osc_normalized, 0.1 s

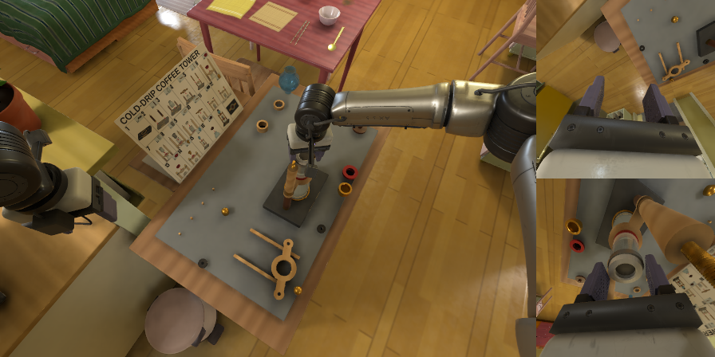R 548 -199 255, 0 0 -100, 12 99 0, 57. L 435 239 416, 0 0 -100, 3 -100 0, 61. Base. Head -15 63. Camera 221 -16 838, 43 -11 -89, -25 -97 0

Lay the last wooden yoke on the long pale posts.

[0.000, 0.000, 0.044, 0.000, 0.000, 0.000, -0.91, 0.000, 0.000, 0.000, 0.000, 0.000, 0.000, -0.30, 0.000, 0.000, 0.000, 0.000, 0.000]
